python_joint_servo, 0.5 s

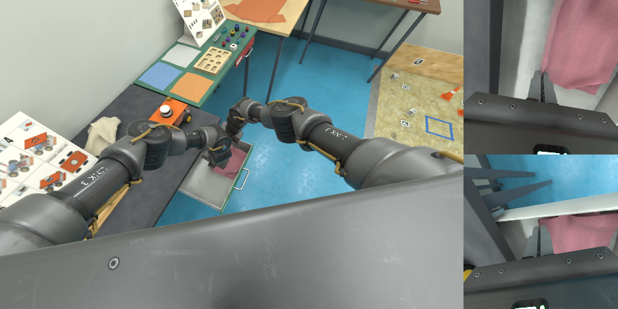R joints 60 -1 -110 31 -38 5 -17, 618 -68 746, 17 25 -95, -55 -78 -31, 2. L joints 60 -12 -118 52 -59 -30 123, 503 13 747, 29 17 -94, -54 -78 -31, 3. Torso joints 861. Base. Head -10 62. Camera 114 -12 1538, 46 -8 -88, -17 -98 0
right.servo_j([1.056, -0.016, -1.916, 0.540, -0.669, 0.093, -0.300])
right.gripper.move(0.002)
left.servo_j([1.051, -0.209, -2.062, 0.906, -1.031, -0.527, 2.151])
left.gripper.move(0.003)
torso.move(0.861)
base.move(0.000, 0.000, 0.000)
head.move(-0.175, 1.081)

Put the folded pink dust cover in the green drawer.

right.servo_j([0.977, -0.188, -2.454, 0.205, -0.320, 0.460, 0.105])
right.gripper.move(0.000)
left.servo_j([0.991, -0.226, -2.069, 0.760, -0.979, -0.558, 2.036])
left.gripper.move(0.000)
head.move(-0.174, 1.080)
